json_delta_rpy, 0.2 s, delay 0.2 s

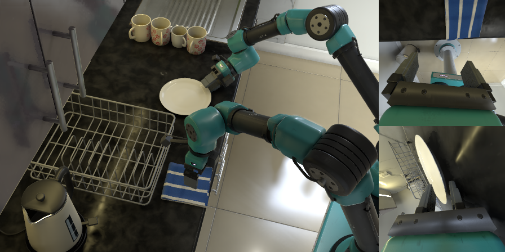R 732 -297 29, 51 72 -47, -27 -38 -88, 32. L 535 213 223, 0 0 -100, 0 -100 0, 94. Camera 252 957 1325, 26 -60 -75, -89 -45 5

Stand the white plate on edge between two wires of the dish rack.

{"right": {"position": {"x": 4.0, "y": 5.7, "z": -0.2}}, "left": {"position": {"x": -0.1, "y": 0.4, "z": 0.0}}}
